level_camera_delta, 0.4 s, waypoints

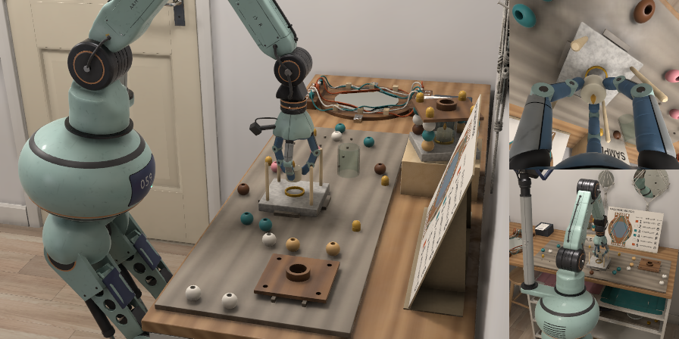R 67 765 1652, -1 100 0, 27 1 96, 32, tips 0 -25 146, 20 11 145, -20 12 145. Base. Camera 1640, -1 42 91, 100 3 0

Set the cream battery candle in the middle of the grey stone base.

R500505500500501499485t500511496i484490492m516491492 B499500500
